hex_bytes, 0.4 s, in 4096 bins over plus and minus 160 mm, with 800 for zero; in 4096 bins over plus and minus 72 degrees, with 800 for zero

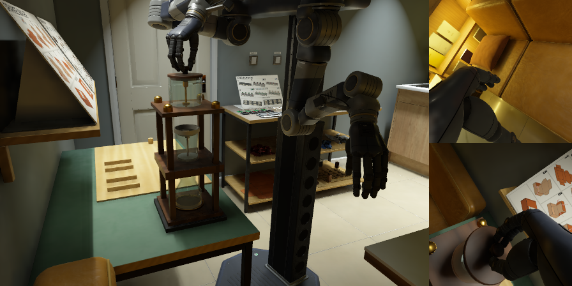R -85 67 906, -2 100 -1, -63 -2 -78, 23, tips 14 27 124, 24 66 125, 6 65 126, -10 43 56, -22 41 51. L 332 310 654, 0 100 0, 21 0 98, 96, tips 15 12 123, 21 -106 124, 4 -106 125, -13 -107 122, -28 -104 102. Base. Camera 547, 0 32 95, 100 0 0

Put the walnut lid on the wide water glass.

8038038018008008009F780C7C280080083E7FF80084C8008037F584E8067F5843800800800800800800000800800800800800800800800800800800800800800800800800800
